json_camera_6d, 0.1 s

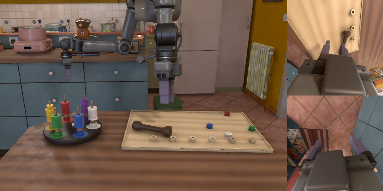R -482 -121 1675, 1 95 31, -28 -30 91, 94. L 77 12 854, 2 99 12, -43 12 -89, 35. Base. Camera 1247, -1 -95 -31
{"right": {"position": [-0.482, -0.121, 1.675], "rotation": [-0.961, 0.093, -0.262, -0.278, -0.300, 0.913], "gripper": 0.094}, "left": {"position": [0.077, 0.012, 0.854], "rotation": [0.901, 0.031, -0.432, -0.432, 0.117, -0.894], "gripper": 0.035}, "base": [0.000, 0.000, 0.000]}

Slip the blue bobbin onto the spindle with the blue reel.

{"right": {"position": [-0.482, -0.121, 1.675], "rotation": [-0.961, 0.093, -0.262, -0.278, -0.301, 0.912], "gripper": 0.094}, "left": {"position": [0.126, 0.023, 0.853], "rotation": [0.950, 0.024, -0.310, -0.310, 0.166, -0.936], "gripper": 0.035}, "base": [0.000, 0.000, 0.000]}
